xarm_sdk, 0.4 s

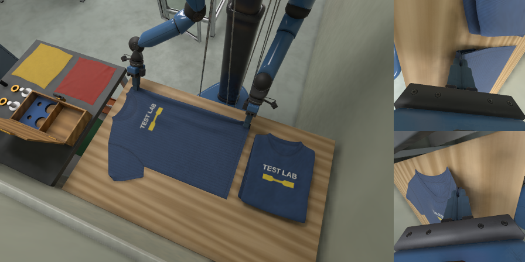R 373 -400 836, 58 4 -82, -81 -5 -58, 4. L 330 220 837, 58 4 -82, 81 5 58, 4. Base. Camera 781 207 1759, -32 -20 -93, -43 90 -4
right.set_servo_cartesian([372.8, -399.9, 835.9, -144.7, 0.2, -86.5])
right.set_gripper_position(38)
left.set_servo_cartesian([330.0, 219.7, 836.7, 144.7, -0.3, 93.7])
left.set_gripper_position(37)
base.move(0.0, 0.0, 0.0)

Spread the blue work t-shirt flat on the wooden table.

right.set_servo_cartesian([365.8, -400.0, 826.7, -148.7, 0.1, -86.5])
right.set_gripper_position(0)
left.set_servo_cartesian([324.0, 219.4, 827.7, 148.7, -0.3, 93.7])
left.set_gripper_position(0)
